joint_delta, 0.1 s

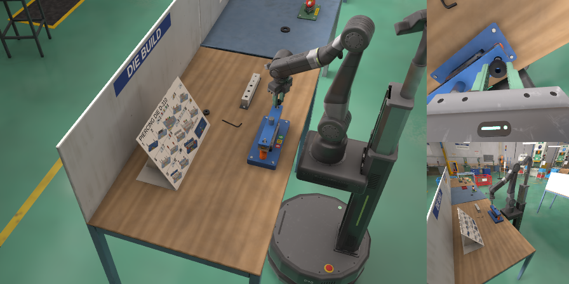R joints 7 7 117 0 57 -157, 322 -99 165, 0 0 -100, -51 -86 0, 31. Torso joints 475. Base. Camera 82 1444 1493, 24 -65 -72, -95 -32 -2

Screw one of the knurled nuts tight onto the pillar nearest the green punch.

R500502501500497500490 B500500500
